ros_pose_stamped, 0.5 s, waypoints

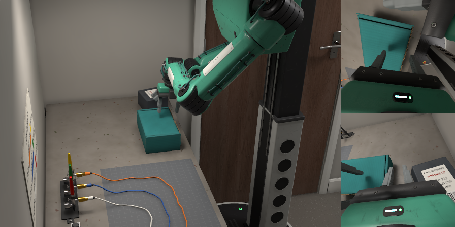R 337 -318 936, 81 1 -58, 1 -100 -1, 26. L 313 -192 931, 12 -1 -99, -99 6 -12, 68. Base. Camera 824 1594 1966, -24 -84 -49, -96 28 1
right_pose: {position: {x: 0.3371, y: -0.3183, z: 0.9361}, orientation: {x: -0.889, y: -0.002, z: -0.457, w: 0.007}}
right_gripper: {position: 0.0261}
left_pose: {position: {x: 0.3130, y: -0.1920, z: 0.9310}, orientation: {x: -0.686, y: 0.726, z: -0.045, w: 0.039}}
left_gripper: {position: 0.0677}
base: {forward: 0.0000, left: 0.0000, turn_left: 0.000}

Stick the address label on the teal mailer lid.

right_pose: {position: {x: 0.3345, y: -0.3365, z: 0.9528}, orientation: {x: -0.906, y: 0.057, z: -0.419, w: 0.016}}
right_gripper: {position: 0.0564}
left_pose: {position: {x: 0.3242, y: -0.1680, z: 0.9482}, orientation: {x: -0.686, y: 0.725, z: -0.046, w: 0.039}}
left_gripper: {position: 0.0318}
